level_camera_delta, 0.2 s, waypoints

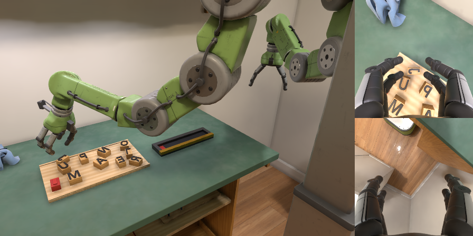R 412 370 1108, 0 100 0, -93 0 37, 126, tips 18 -74 147, 18 74 147, -18 74 147, -18 -74 147. L -415 466 749, -38 91 18, 43 0 90, 46, tips 18 31 146, 18 -31 147, -18 -31 147, -18 31 147. Base. Camera 552, 0 44 90, 100 0 0

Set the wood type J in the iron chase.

R500511500 L500511500500500500501t500500500i500500500m500500500r500500500 B500500500
